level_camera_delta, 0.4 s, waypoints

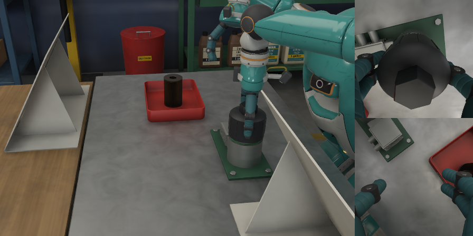R 143 373 1036, -16 94 -31, -89 0 45, 78, tips 0 -48 145, 12 47 147, -12 47 147. L 165 444 797, 0 100 0, -16 0 -99, 74, tips 0 47 145, 12 -44 147, -12 -45 147. Base. Camera 556, 0 48 88, 100 0 0

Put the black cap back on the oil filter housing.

R500500500500500500501t500500500i500501500m500501500 L498501499499605499485t500466493i500529495m500530495 B500500500
